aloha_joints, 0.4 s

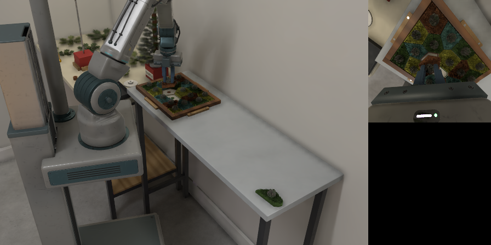R joints -29 36 31 111 -28 40 9, 346 379 849, 0 0 -100, 93 -38 0, 21. Torso joints 479. Camera 96 -1091 1621, 17 81 -55, 98 -21 -1
[-0.503, 0.631, 0.539, 1.937, -0.483, 0.706, 0.150, 0.19, 0.479]

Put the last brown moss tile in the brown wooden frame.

[-0.536, 0.679, 0.495, 1.948, -0.524, 0.640, 0.188, 0.17, 0.479]
